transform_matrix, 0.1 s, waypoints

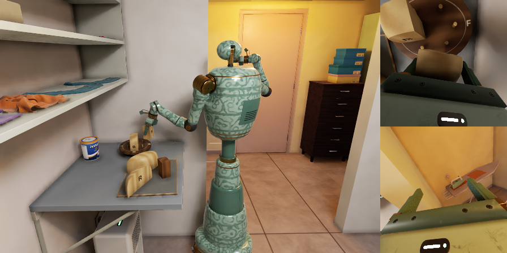R 323 -360 644, 86 50 -7, 48 -86 -18, 110. L 431 419 153, 30 18 -94, 59 -81 3, 82. Base. Camera -1029 1234 718, 73 -61 -31, -65 -76 -1
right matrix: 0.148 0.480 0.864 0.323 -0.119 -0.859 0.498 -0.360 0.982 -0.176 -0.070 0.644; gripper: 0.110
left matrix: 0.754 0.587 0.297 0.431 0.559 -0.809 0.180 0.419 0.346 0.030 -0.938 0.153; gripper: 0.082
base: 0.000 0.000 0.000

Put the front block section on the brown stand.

right matrix: 0.148 0.481 0.864 0.322 -0.119 -0.859 0.498 -0.360 0.982 -0.176 -0.070 0.644
left matrix: 0.583 0.792 0.180 0.503 0.738 -0.609 0.290 0.448 0.340 -0.036 -0.940 0.156; gripper: 0.071
